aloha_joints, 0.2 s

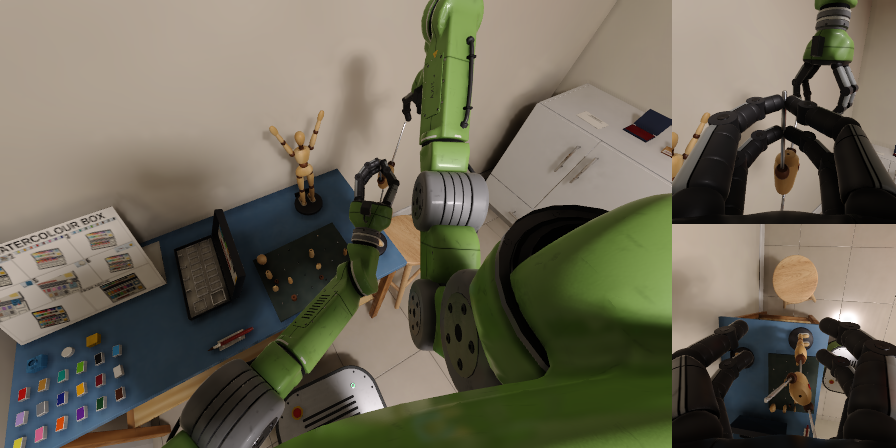R joints 26 22 79 27 111 149 -101, 558 -467 1205, 16 -21 -96, -98 -18 -12, 69, tips 18 -43 146, 18 43 147, -18 43 147, -18 -43 146. L joints -60 -18 91 2 -133 -49 -107, 476 -296 1191, 75 -55 36, -62 -78 9, 0, tips 18 7 146, 18 -7 146, -18 -7 147, -18 7 146. Torso joints 796. Base. Head -23 56. Camera 99 -30 1631, 52 -22 -83, -39 -92 0
[-1.045, -0.306, 1.595, 0.040, -2.324, -0.852, -1.871, 0.00, 0.018, 0.007, 0.146, 0.018, -0.007, 0.146, -0.018, -0.007, 0.147, -0.018, 0.007, 0.146, 0.456, 0.380, 1.379, 0.464, 1.940, 2.604, -1.758, 0.55, 0.018, -0.043, 0.146, 0.018, 0.043, 0.147, -0.018, 0.043, 0.147, -0.018, -0.043, 0.146, 0.796, 0.000, 0.000, 0.000, -0.397, 0.974]

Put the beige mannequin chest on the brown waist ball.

[-1.048, -0.293, 1.568, 0.044, -2.320, -0.866, -1.856, 0.00, 0.018, -0.014, 0.134, 0.019, 0.023, 0.127, -0.017, 0.025, 0.127, -0.017, -0.024, 0.127, 0.456, 0.378, 1.379, 0.465, 1.940, 2.604, -1.759, 0.55, 0.018, -0.042, 0.146, 0.018, 0.043, 0.147, -0.018, 0.043, 0.147, -0.018, -0.043, 0.146, 0.797, 0.000, 0.000, 0.000, -0.398, 0.975]
